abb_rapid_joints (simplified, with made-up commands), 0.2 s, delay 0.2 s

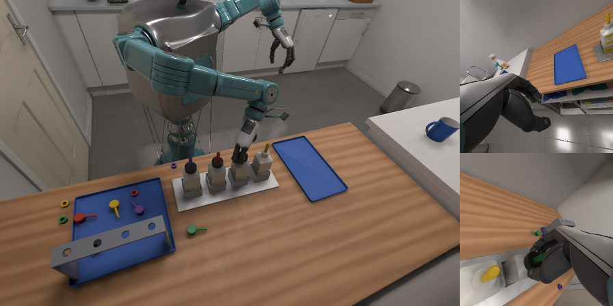R joints 112 23 -116 88 85 -103 148, 526 -224 153, 0 0 -100, 5 -100 0, 29, tips 8 25 124, 24 67 125, 6 69 125. L joints 143 66 -115 140 80 -76 74, 402 238 278, 0 0 -100, -100 1 0, 46, tips 15 -16 124, 23 -77 125, 6 -77 126. Torso joints 311. Base. Camera 719 -676 710, -32 59 -75, 82 57 10
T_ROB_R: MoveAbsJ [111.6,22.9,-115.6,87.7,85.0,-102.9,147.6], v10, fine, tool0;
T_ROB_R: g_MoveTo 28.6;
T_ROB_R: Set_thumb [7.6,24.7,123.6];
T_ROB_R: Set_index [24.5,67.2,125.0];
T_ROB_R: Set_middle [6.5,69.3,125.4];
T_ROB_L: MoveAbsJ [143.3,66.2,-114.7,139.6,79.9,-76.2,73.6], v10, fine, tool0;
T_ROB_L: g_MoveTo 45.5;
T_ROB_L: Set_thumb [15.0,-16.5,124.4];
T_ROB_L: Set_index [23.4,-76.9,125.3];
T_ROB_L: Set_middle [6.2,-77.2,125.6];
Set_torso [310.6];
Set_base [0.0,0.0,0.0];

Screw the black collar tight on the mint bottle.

T_ROB_R: MoveAbsJ [111.8,22.9,-115.4,87.2,85.5,-103.4,147.9], v20, fine, tool0;
T_ROB_R: g_MoveTo 34.7;
T_ROB_R: Set_thumb [7.9,20.9,123.7];
T_ROB_R: Set_index [24.6,69.9,125.0];
T_ROB_R: Set_middle [5.4,71.7,125.6];
T_ROB_L: g_MoveTo 45.2;
T_ROB_L: Set_thumb [15.2,-16.2,124.4];
T_ROB_L: Set_index [23.4,-77.1,125.4];
T_ROB_L: Set_middle [6.2,-77.2,125.5];
Set_base [0.1,0.1,0.0];
